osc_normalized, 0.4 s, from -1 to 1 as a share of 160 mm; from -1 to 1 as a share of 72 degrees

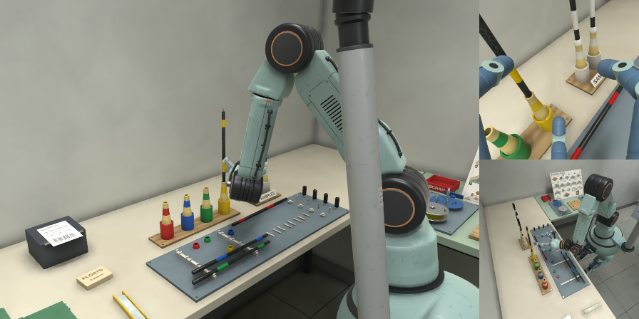R 467 -63 151, 70 -67 -25, -62 -41 -67, 96, tips 0 -61 147, 46 27 147, -47 27 147. Base. Camera -342 762 603, 67 -67 -33, -71 -71 1

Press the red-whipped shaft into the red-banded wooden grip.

[-0.071, -0.138, -0.113, 0.343, -0.117, -0.251, 0.09, 0.000, 0.068, 0.000, -0.075, -0.042, -0.068, 0.078, -0.042, -0.068, 0.000, 0.000, 0.000]
